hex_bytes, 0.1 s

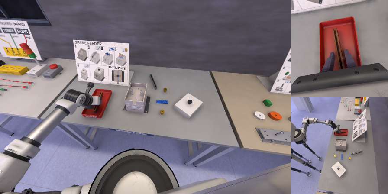R -313 550 436, 0 83 55, 100 1 0, 32. Base. Camera 582, 0 75 66, 100 0 0

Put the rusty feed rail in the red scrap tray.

800800800800800800B67800800800
